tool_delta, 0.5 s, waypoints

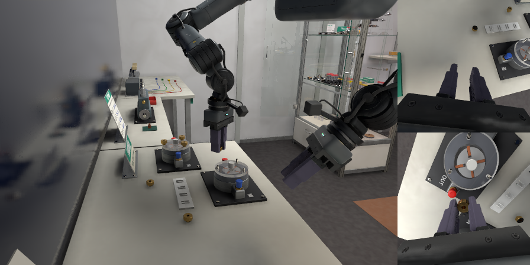R 58 342 853, -1 100 0, -59 0 -81, 22. L 190 292 554, -66 74 10, 16 1 99, 26. Base. Camera 1299, 0 33 95, 100 1 0

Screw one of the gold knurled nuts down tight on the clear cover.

R534557505500501444478 L500500500500500500500 B500500500
